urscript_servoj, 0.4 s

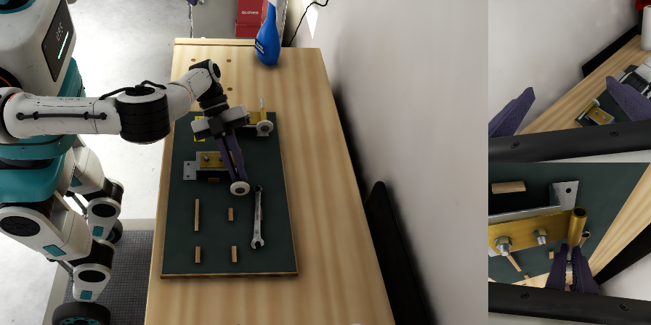R joints 99 12 -115 88 -110 102 -5, 539 -194 946, 31 -65 -70, 91 -1 42, 10. L joints 56 48 -11 134 -109 82 17, 476 154 1256, 76 -55 -34, -62 -77 -15, 128. Torso joints 379. Base. Camera 466 -831 1747, 8 65 -76, 100 -6 5
servoj([1.7199, 0.2055, -2.0123, 1.5364, -1.9281, 1.7794, -0.0796]) # right
rq_move(235) # right
servoj([0.9791, 0.8354, -0.1864, 2.3416, -1.9092, 1.4385, 0.3016]) # left
rq_move(0) # left
set_torso([0.379])
set_base([0.000, 0.000, 0.0000])

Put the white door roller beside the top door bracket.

servoj([1.7182, 0.1851, -2.0152, 1.5211, -1.9232, 1.7840, -0.0784]) # right
rq_move(195) # right
servoj([0.9776, 0.8359, -0.1846, 2.3417, -1.9079, 1.4378, 0.3007]) # left
set_base([0.000, 0.000, 0.0004])
